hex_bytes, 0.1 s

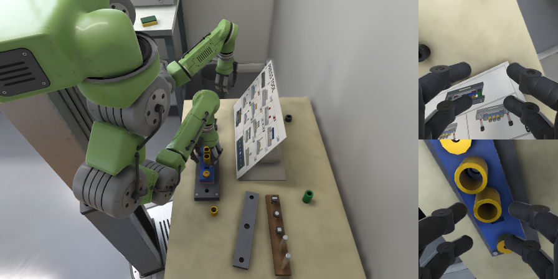R -59 832 594, -7 99 -15, 93 1 -36, 39, tips 19 -27 147, 18 27 147, -18 24 146, -18 -24 146. L 35 778 942, 0 100 0, 50 0 87, 33, tips 19 25 147, 18 -24 146, -18 -24 147, -18 24 146. Base. Camera 927, -4 77 64, 100 5 0

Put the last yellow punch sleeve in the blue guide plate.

7DF82379C7FE803867B16800800800800800800800800800800800800800800800800800800BD2800800800800800800800800800800800800800800800
